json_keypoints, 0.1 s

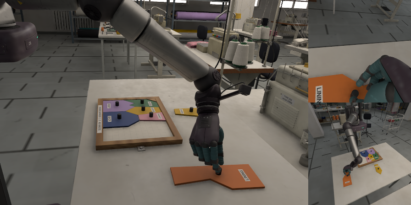R 627 -358 36, 27 -24 -93, -68 -73 -1, 11, tips 15 29 124, 15 66 125, 7 44 74, -9 40 66, -21 39 60. Base. Camera 310 -785 427, 27 87 -40, 96 -27 4
{"arm": {"points": [595.1, -329.3, 147.9, 637.8, -347.1, 36.1, 617.0, -369.4, 35.9], "thumb": [15.2, 29.1, 124.5], "index": [15.1, 65.5, 125.5], "middle": [6.6, 43.9, 74.5], "ring": [-9.5, 40.0, 65.6], "little": [-21.2, 38.8, 59.5]}, "base": [0.0, 0.0, 0.000]}

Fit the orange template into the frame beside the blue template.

{"arm": {"points": [595.2, -329.7, 135.7, 635.9, -349.6, 23.9, 619.1, -367.7, 23.7], "thumb": [15.1, 32.3, 124.5], "index": [15.6, 60.4, 125.5], "middle": [6.6, 43.9, 74.6], "ring": [-9.5, 40.0, 65.2], "little": [-20.8, 39.0, 59.0]}, "base": [0.0, 0.1, 0.000]}
